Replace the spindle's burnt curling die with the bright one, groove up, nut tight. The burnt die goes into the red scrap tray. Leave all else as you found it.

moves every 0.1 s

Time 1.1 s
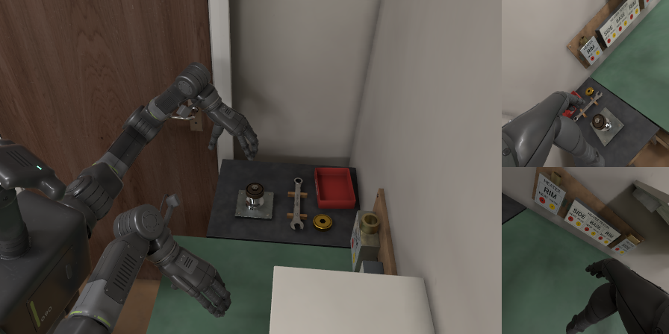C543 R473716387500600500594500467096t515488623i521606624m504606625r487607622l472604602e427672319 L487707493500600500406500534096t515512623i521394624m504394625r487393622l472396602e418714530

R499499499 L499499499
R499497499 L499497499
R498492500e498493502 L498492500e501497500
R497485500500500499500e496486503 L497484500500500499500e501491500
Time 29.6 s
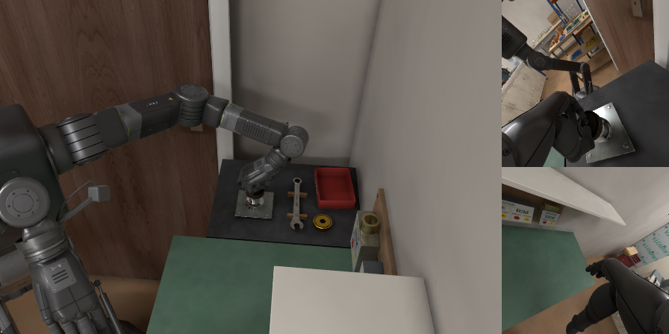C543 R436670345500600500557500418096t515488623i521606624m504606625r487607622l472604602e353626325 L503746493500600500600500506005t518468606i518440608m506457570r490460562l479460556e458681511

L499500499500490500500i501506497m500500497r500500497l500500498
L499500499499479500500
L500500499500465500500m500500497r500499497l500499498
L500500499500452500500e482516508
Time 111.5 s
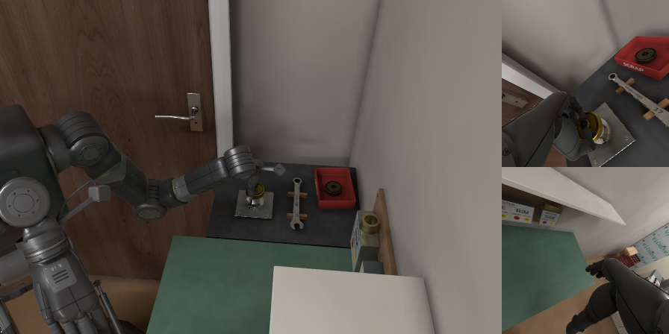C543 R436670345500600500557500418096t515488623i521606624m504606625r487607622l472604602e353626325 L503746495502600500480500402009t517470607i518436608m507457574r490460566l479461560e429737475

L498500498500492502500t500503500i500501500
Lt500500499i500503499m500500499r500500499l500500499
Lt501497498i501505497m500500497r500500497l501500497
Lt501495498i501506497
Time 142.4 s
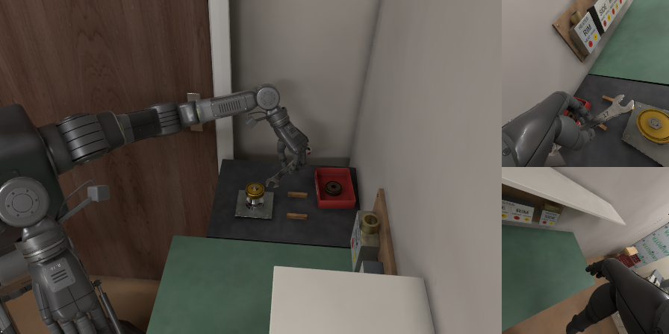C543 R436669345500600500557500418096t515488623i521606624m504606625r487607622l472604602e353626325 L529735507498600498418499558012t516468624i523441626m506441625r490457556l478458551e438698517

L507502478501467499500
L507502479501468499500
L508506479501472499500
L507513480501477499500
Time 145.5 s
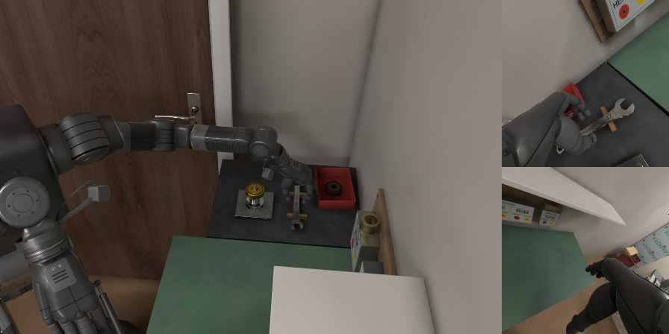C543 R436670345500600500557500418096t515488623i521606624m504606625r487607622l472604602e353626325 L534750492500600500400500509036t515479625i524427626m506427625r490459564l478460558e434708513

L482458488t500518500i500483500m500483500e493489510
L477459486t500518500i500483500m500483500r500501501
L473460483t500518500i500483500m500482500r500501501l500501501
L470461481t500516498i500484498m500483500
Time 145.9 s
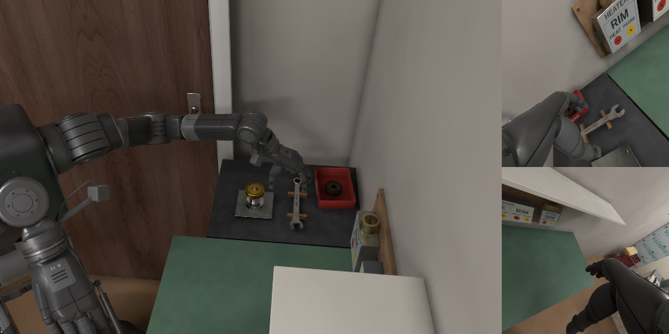C543 R436670345500600500557500418096t515488623i521606624m504606625r487607622l472604602e353625325 L525733486500600500400500509081t515501625i524405626m506405625r490460566l478460559e430705516

L469461481t500511498l501501501
L469462481i500495499
L470462480i500498500
L471463481
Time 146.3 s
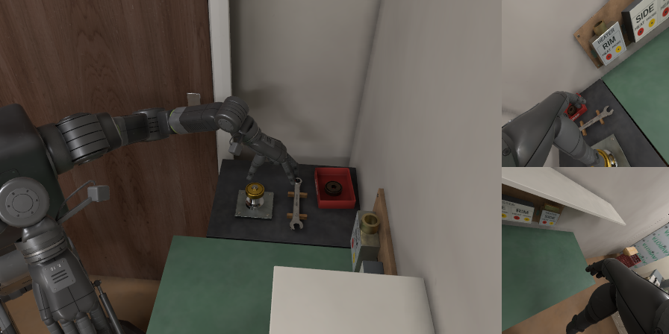C543 R436670345500600500557500418096t515488623i521606624m504606625r487607622l472604602e353625325 L513718479501600500400501509096t515512623i524394624m506394625r490460566l479461560e428703518

L473466482
L478473485
L486482490e505493503
L492489494
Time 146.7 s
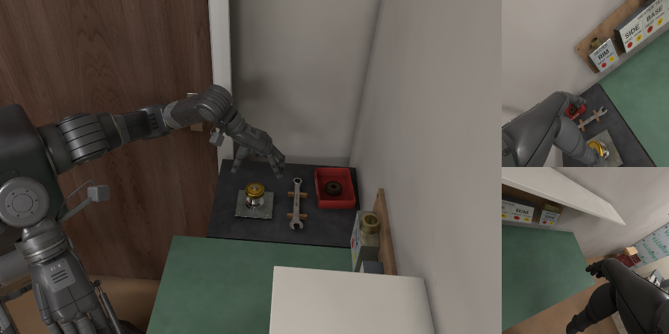C543 R436670345500600500557500418096t515488623i521606624m504606625r487607622l472604602e353626325 L504707474501600500400501509096t515512623i524394624m506394625r490460566l479461560e430701519

hold
hold
hold
hold
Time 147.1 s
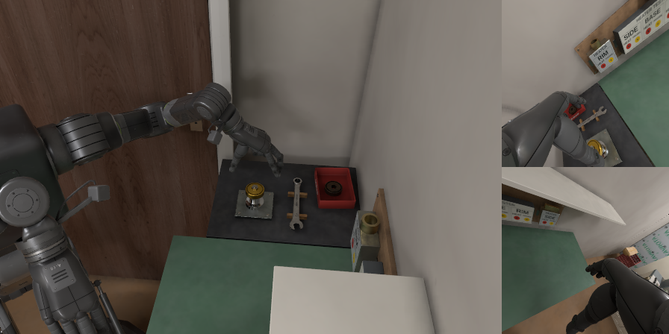C543 R436669345500600500557500418096t515488623i521606624m504606625r487607622l472604602e353626325 L503706473500600500400500509096t515512623i524394624m506394625r490460566l479461560e430700519

hold
hold
hold
hold
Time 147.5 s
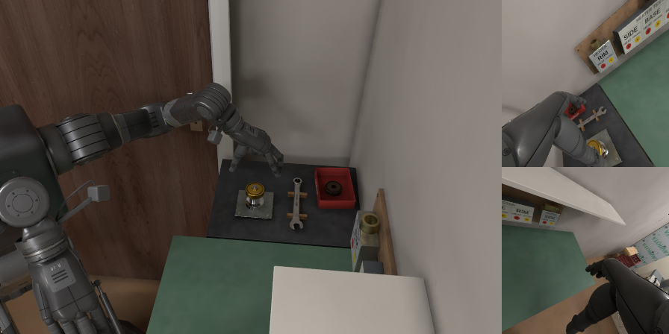C543 R436670345500600500557500418096t515488623i521606624m504606625r487607622l472604602e353626325 L503706473500600500400500509096t515512623i524394624m506394625r490460566l479461560e430700519

hold
hold
hold
hold
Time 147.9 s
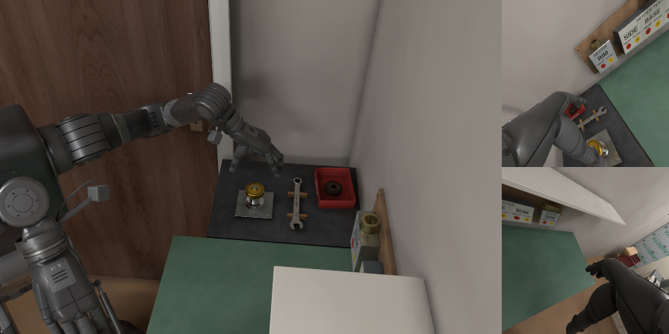C543 R436670345500600500557500418096t515488623i521606624m504606625r487607622l472604602e353626325 L503706473500600500400500509096t515512623i524394624m506394625r490460566l479461560e430700519

done
